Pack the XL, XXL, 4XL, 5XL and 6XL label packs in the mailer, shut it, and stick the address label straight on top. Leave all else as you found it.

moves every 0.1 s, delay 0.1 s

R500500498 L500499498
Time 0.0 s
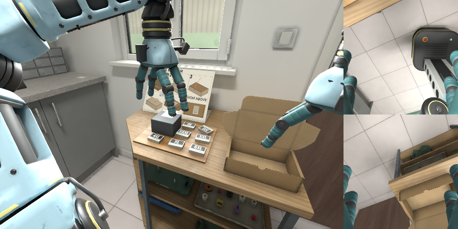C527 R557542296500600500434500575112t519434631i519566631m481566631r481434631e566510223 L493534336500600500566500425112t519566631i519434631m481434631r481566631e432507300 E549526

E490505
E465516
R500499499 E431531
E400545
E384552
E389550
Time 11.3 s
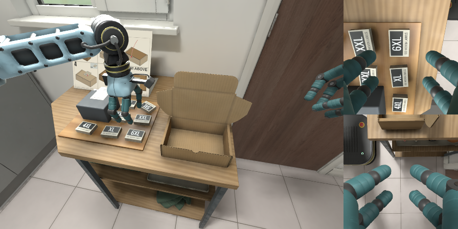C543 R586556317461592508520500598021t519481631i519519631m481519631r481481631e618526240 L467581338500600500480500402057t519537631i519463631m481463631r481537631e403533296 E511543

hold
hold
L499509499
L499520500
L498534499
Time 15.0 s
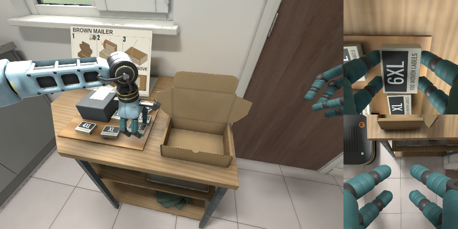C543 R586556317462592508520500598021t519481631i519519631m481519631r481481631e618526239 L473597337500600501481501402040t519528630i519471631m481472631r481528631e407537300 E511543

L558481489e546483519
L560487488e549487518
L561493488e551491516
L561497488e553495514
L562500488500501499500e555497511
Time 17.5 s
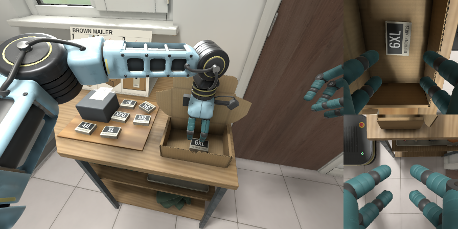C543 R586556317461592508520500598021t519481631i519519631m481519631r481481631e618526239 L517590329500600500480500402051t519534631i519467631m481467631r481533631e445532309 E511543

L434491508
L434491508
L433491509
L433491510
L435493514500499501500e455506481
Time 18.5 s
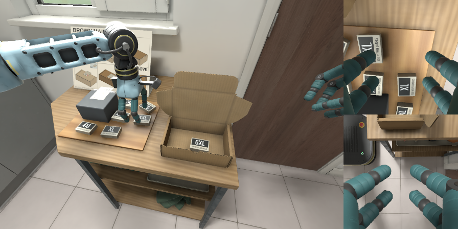C543 R586556317462592508520500598021t519481631i519519631m481519631r481481631e618526239 L469587349500600499489499401057t519537631i519463631m481463631r481537631e409535301 E511543

L497532541501491500500
L499533524
L499525509
L499515502
hold
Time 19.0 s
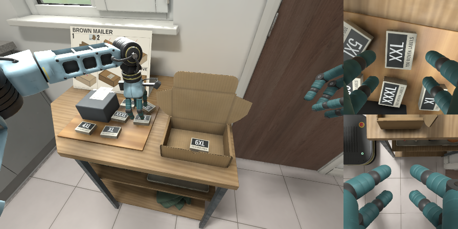C543 R586556317462592508520500598021t519481631i519519631m481519631r481481631e618526239 L468599359500600500497500400057t519537631i519463631m481463631r481537631e414540305 E511543

hold
hold
L500508500
L501518500
L501526500
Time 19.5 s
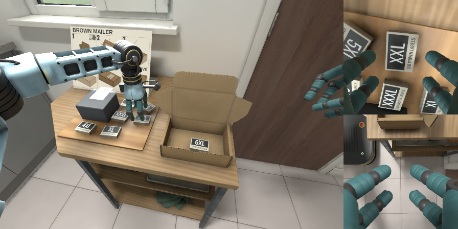C543 R586556317461592508520500598021t519481631i519519631m481519631r481481631e618526239 L469602360500600500497500400057t519537631i519463631m481463631r481537631e414541305 E511543

L500528499
L500521499
L500512499
hold
L500501499
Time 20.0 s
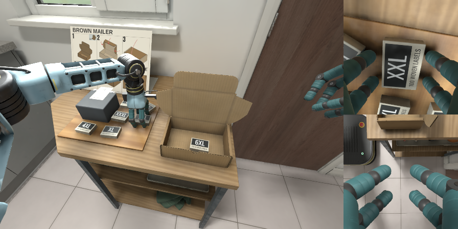C543 R586556317461592508520500598021t519481631i519519631m481519631r481481631e618526239 L469610360500600500497500400057t519537631i519463631m481463631r481537631e415544306 E511543

L499500499
Lt500488500i500512500m500512500r500488500
hold
Lt500489500i500512500m500511500r500488500
Lt500498499i500504499m500504499r500497499
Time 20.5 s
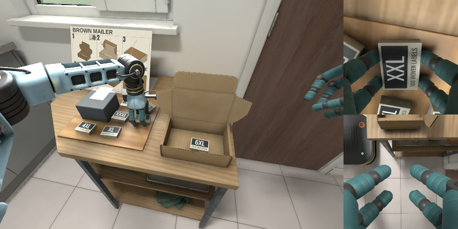C543 R586556317461592508520500598021t519481631i519519631m481519631r481481631e618526239 L469610360500600500497500400042t519528631i519470631m481471631r481529631e415544306 E511543

Lt500495498i500511497m500510497r500491497
Lt500490497i500517495m500517495r500485496
Li500516496m500515496
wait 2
L500488499e503492500
L500475499
L500458499
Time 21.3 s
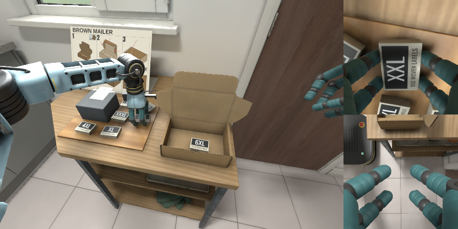C543 R586556317461592508520500598021t519481631i519519631m481519631r481481631e618526239 L469608360500600500497500400040t519528630i519472631m481472631r481529631e415544306 E511543

L500447498
L500442492500501501500
L500445483500503501500
L499461466500506501500
L499478451499508500500
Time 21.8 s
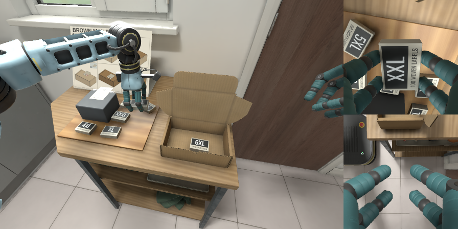C543 R586556317461592508520500598021t519481631i519519631m481519631r481481631e618526239 L469586357500600501495501400040t519528630i519472631m481472631r481529631e414536304 E511543

L501494441499510500500e475495483
L508501441499510500500
L524507452499508501500
L540510466498505501500
L553512481498503500500
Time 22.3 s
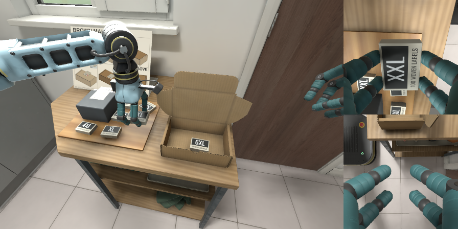C543 R586556317462592508520500598021t519481631i519519631m481519631r481481631e618526240 L474584335499600502482501402040t519528630i519472631m481472631r481529631e406533298 E511543

L560513491
L561513496e552496521
L560512498
L551510498
L540508498
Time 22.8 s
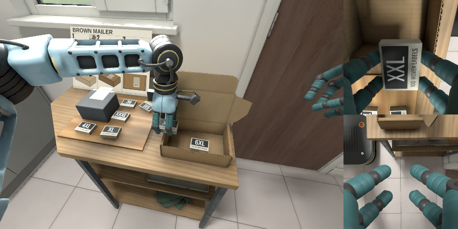C543 R586556317462592508520500598021t519481631i519519631m481519631r481481631e618526239 L498589332499600500480499402040t519528630i519472631m481472631r481529631e424531306 E511543

L523505498
L510503499
hold
hold
hold
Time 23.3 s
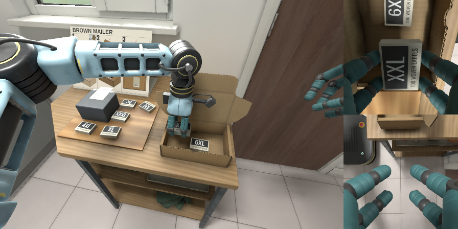C543 R586556317461592508520500598021t519481631i519519631m481519631r481481631e618526239 L506591331499600500480500402040t519528630i519472631m481472631r481529631e434532308 E511543

L500508500
L500517501
L499530502
L499538503
L499539503
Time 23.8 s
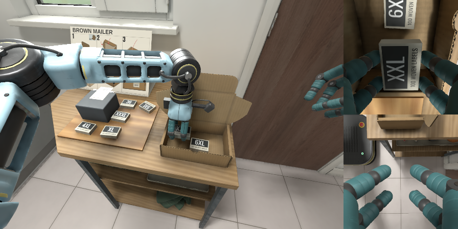C543 R586556317461592508520500598021t519481631i519519631m481519631r481481631e618526239 L506598332500600500480500402040t519528630i519472631m481472631r481529631e434534309 E511543

L499534502
L499525501
L499517500
L499509499501500499500
hold
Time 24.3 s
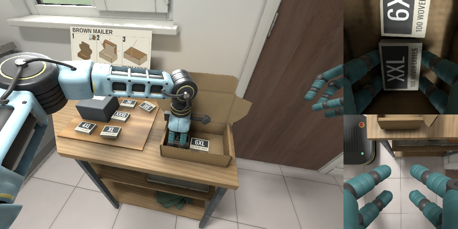C543 R586556317461592508520500598021t519481631i519519631m481519631r481481631e618526239 L506610333500600500480500402040t519528630i519472631m481472631r481529631e435540311 E511543

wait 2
L499499500
Lt500493499i500511498m500511498r500489498
Lt500498499i500504499m500504499r500496499
Lt500501500i500499500m500499500r500501500
Lt500503500i500497500m500497500r500503500
Lt500504500i500496500m500496500r500504500
hold
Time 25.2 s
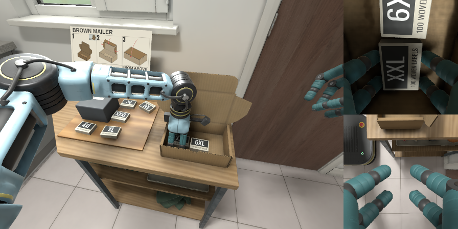C543 R586556317461592508520500598021t519481631i519519631m481519631r481481631e618526239 L506611333500600500480500402044t519530631i519469631m481470631r481531631e434540311 E511543

Lm500497500
Lt500502500i500498500
L499498499r500501500
L499488498e501491498
L499476497e500487497
L497460496m500499500
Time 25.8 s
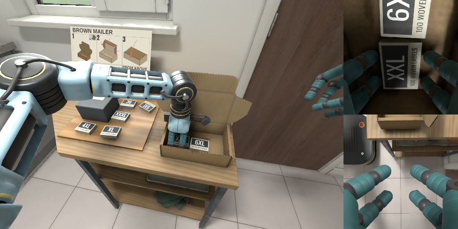C543 R586556317461592508520500598021t519481631i519519631m481519631r481481631e618526239 L506610333500600500480500402052t519534630i519466631m481466631r481534631e434540311 E511543

L493450495
L479450495
L464457493t500500501
L450467493
L442476494t500503500i500497500m500497500r500503500
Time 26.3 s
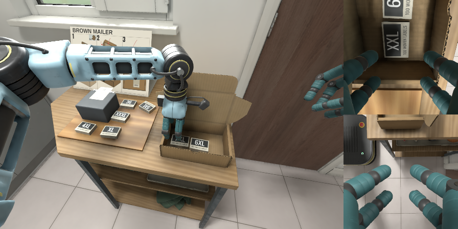C543 R586556317461592508520500598021t519481631i519519631m481519631r481481631e618526239 L501592331501600501480501402052t519534631i519466631m481466631r481534631e427532307 E511543

L439487499499499501500e451501479
L438497504499498501500t500502500e454506478
L439507510499497501500e459511479
L440515515499497501500
L442519518499497501500
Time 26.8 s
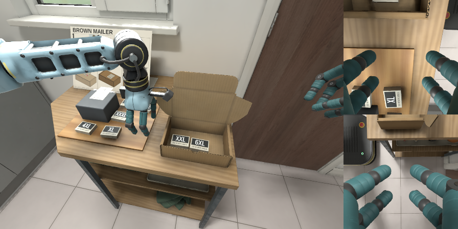C543 R586556317461592508520500598021t519481631i519519631m481519631r481481631e618526239 L474587332501600501482501402058t519537631i519463631m481463631r481536631e403534297 E511543

L442521518499497501500
L443522518500497501500
L445521517500497501500
L453518515500497501500
L463514511
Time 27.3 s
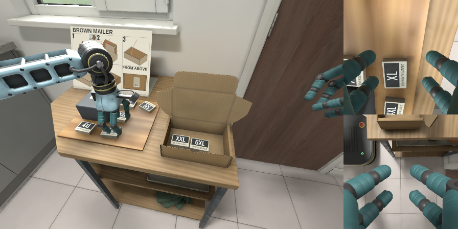C543 R586556317461592508520500598021t519481631i519519631m481519631r481481631e618526239 L452595340501600500486500401058t519537631i519463631m481463631r481536631e394541290 E511543

L477508507
hold
hold
hold
L500500499
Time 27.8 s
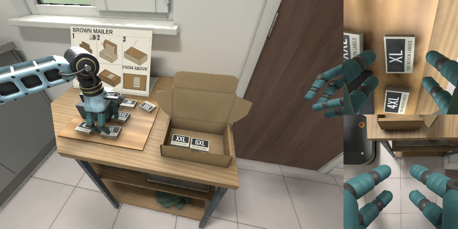C543 R586556317461592508520500598021t519481631i519519631m481519631r481481631e618526239 L443599343500600499488499401058t519537631i519463631m481463631r481536631e390544287 E511543

L500502499
L500509499e501499501
L500518499e501502502
L500526499e501503502
L500529499501500501500
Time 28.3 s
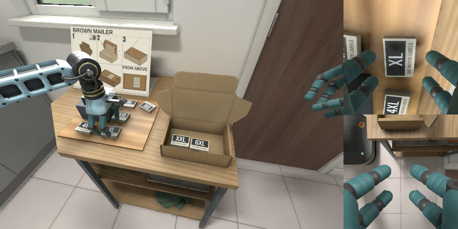C543 R586556317462592508520500598021t519481631i519519631m481519631r481481631e618526239 L443603343500600499488499401058t519537631i519463631m481463631r481536631e390544287 E511543

L500522500
L500513499501500500500
hold
L500501499
hold
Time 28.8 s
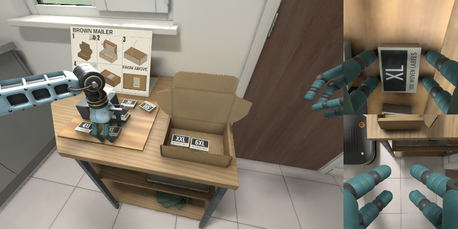C543 R586556317462592508520500598021t519481631i519519631m481519631r481481631e618526239 L443610343500600500488500401058t519537631i519463631m481463631r481536631e390546288 E511543

Lt500494500i500506500m500506500r500494500
Lt500488500i500512500m500512500r500488500
Lt500488500i500512500m500512500r500488500
Lt500498500i500503500m500503500r500497500
Lt500496498i500509498m500508498r500492498
Lt500491497i500515496m500515496r500486496
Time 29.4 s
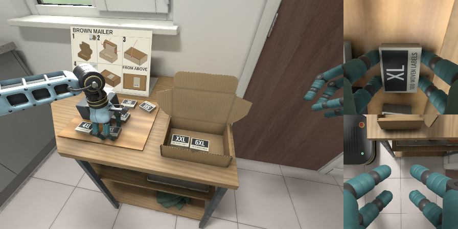C543 R586556317462592508520500598021t519481631i519519631m481519631r481481631e618526239 L443610343500600500488500401043t519529631i519470631m481470631r481529631e390546288 E511543

Lt500489497i500517496m500517496r500484496
hold
Lt500491498
hold
Lm500515496
hold
L500498499
L500489499
L502477499
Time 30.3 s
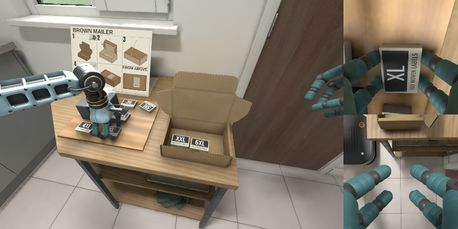C543 R586556317462592508520500598021t519481631i519519631m481519631r481481631e618526239 L443610343500600500488500401040t519528630i519472631m481472631r481528630e390546288 E511543

L514468497500501500500
L529465494
L547470491500502500500
L558478489500503500500e529482524
L563484487500504500500e536482527
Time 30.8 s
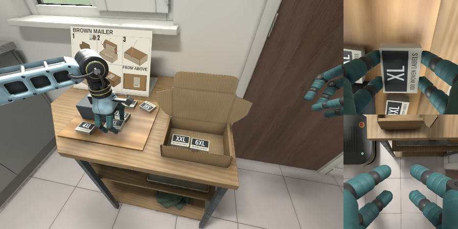C543 R586556317462592508520500598021t519481631i519519631m481519631r481481631e618526239 L451598342500600500487500401040t519528630i519472631m481472631r481528630e394542291 E511543

L565487487500504500500e539482526
L565488487499503499500e542485525
L565490487500503499500e546487524
L566492487e549489522
L566494487e552490519
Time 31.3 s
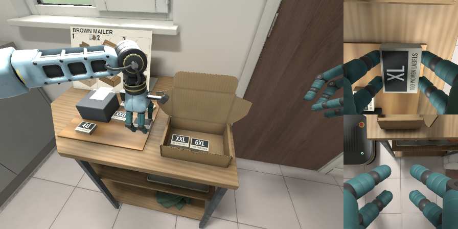C543 R586556317462592508520500598021t519481631i519519631m481519631r481481631e618526239 L478593337499600500482500402040t519528630i519472631m481472631r481528630e411535302 E511543

L566497487
L566499487
L566500487
L565500487
L557500488
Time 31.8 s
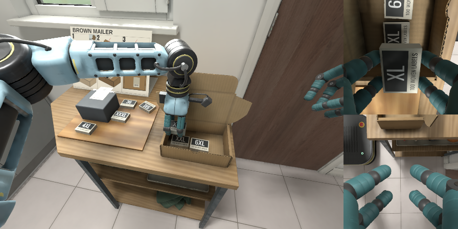C543 R586556317462592508520500598021t519481631i519519631m481519631r481481631e618526239 L506591331499600500481500402040t519528630i519472631m481472631r481528630e434532308 E511543

L546501490
L529500494
hold
L503500499500500499500
hold
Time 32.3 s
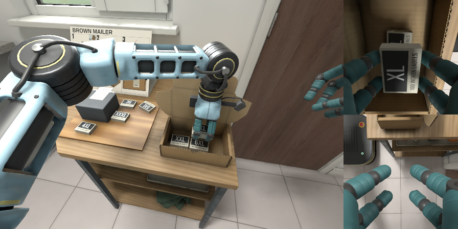C543 R586556317461592508520500598021t519481631i519519631m481519631r481481631e618526239 L524591328499600500481500402040t519528630i519472631m481472631r481528630e450533309 E511543

hold
hold
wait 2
L498499500
hold
L498499500
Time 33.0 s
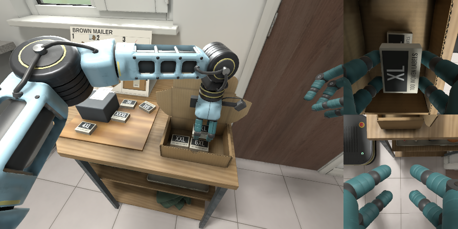C543 R586556317461592508520500598021t519481631i519519631m481519631r481481631e618526239 L524591328500600500481500402040t519528630i519472631m481472631r481528630e450533309 E511543

hold
hold
L499512501e501501500
L499525502e502508502
L500536503500501499500
L499538503
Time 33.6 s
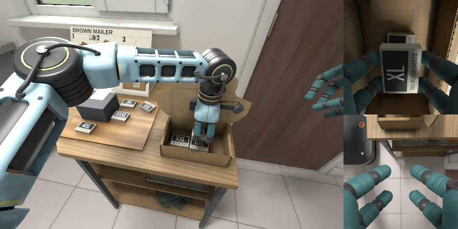C543 R586556317461592508520500598021t519481631i519519631m481519631r481481631e618526239 L524598329500600500481500402040t519528630i519472631m481472631r481528630e451535310 E511543

L499530502
L499521500
L499510499
hold
hold
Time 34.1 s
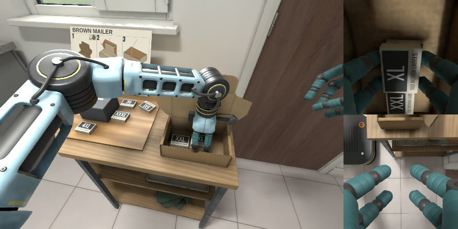C543 R586556317461592508520500598021t519481631i519519631m481519631r481481631e618526239 L525607329500600500480500402040t519528630i519472631m481472631r481528630e451539311 E511543

hold
Lt500496499i500508498m500508498r500492498
Lt500501500i500501500m500501500r500501500
Lt500502500i500498500m500498500r500502500
Lt500504500i500496500m500496500r500504500
Li500496500m500496500
hold
Lt500502500i500498500m500498500r500502500
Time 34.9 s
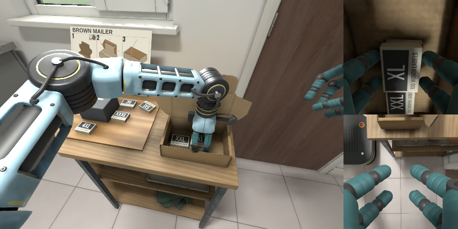C543 R586556317461592508520500598021t519481631i519519631m481519631r481481631e618526239 L524607329500600500480500402050t519533630i519467631m481467631r481533630e451539311 E511543

hold
L499493498i500499500m500499500
L499480497t500501501
L492466496500497500500r500501501
L481456496500492500500
L465459498500484500500
